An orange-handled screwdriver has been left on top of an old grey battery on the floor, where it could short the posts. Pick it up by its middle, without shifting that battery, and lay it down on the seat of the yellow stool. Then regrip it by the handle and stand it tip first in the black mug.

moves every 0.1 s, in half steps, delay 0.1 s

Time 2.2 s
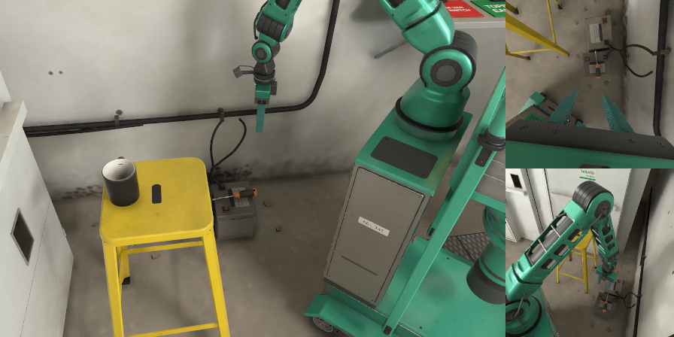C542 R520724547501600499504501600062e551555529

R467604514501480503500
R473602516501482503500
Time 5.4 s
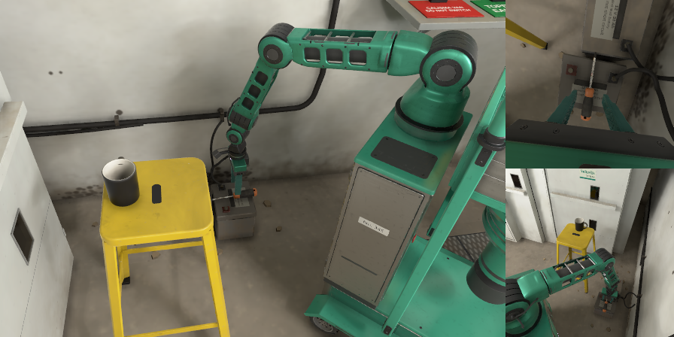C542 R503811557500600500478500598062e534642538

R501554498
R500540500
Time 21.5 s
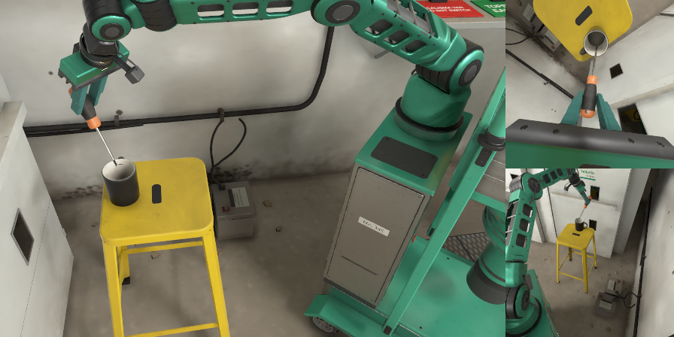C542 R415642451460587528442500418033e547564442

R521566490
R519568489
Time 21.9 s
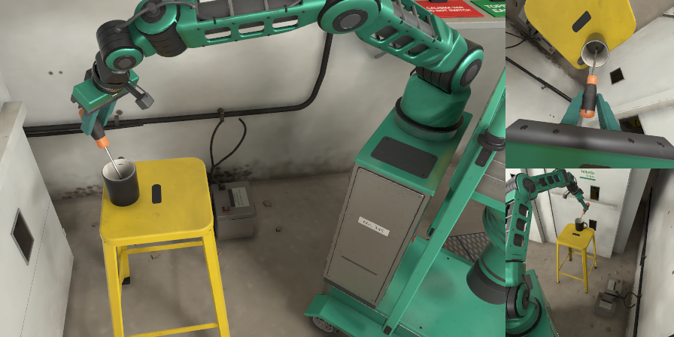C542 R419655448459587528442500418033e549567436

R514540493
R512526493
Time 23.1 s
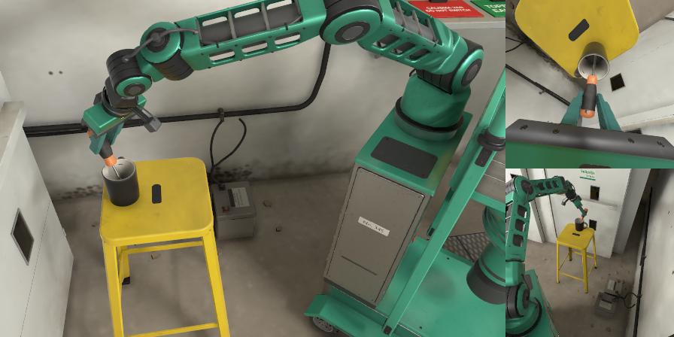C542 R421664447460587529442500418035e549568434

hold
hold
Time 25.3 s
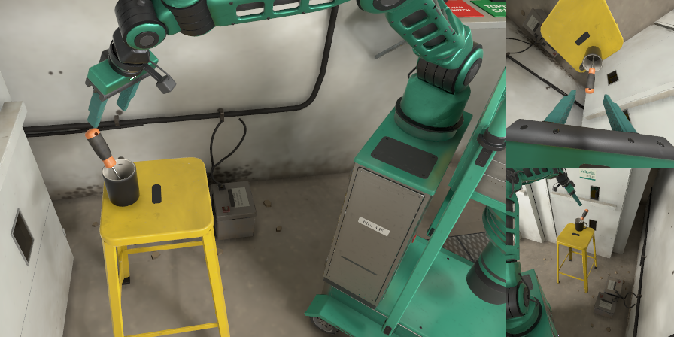C542 R431636440459587529442500418068e562553432

hold
hold
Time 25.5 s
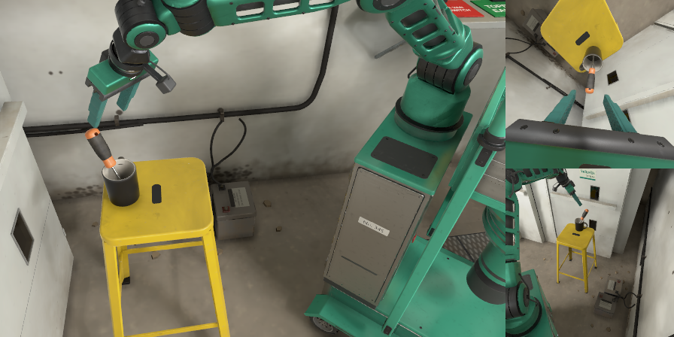C542 R431636440459587529442500418068e562553432

R504498501
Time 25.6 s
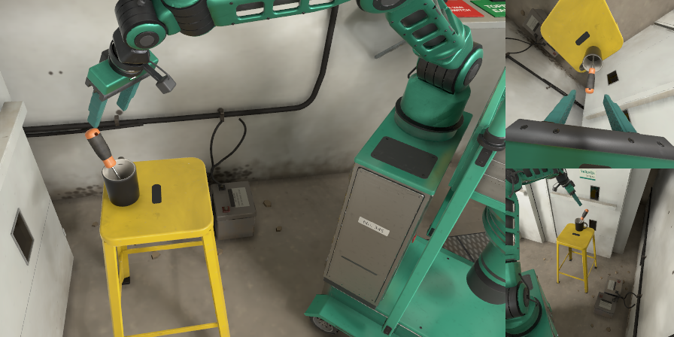C542 R431636440459587529442500418068e562553432

done
